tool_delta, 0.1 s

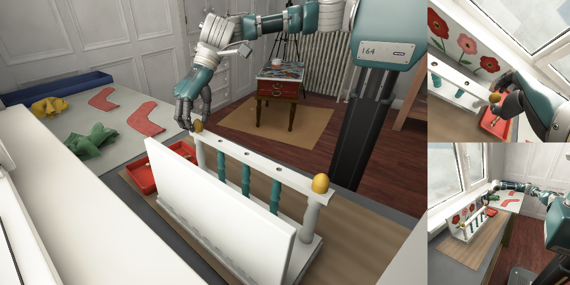R -58 275 517, 1 100 1, -72 1 -70, 35, tips 14 22 124, 24 71 125, 6 72 126, -9 40 65, -21 39 57. Base. Camera 484, -3 55 84, 100 5 0

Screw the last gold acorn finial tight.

R501499472499499500506t501496500i500504500m500504499r500500500l500500502 B500500500
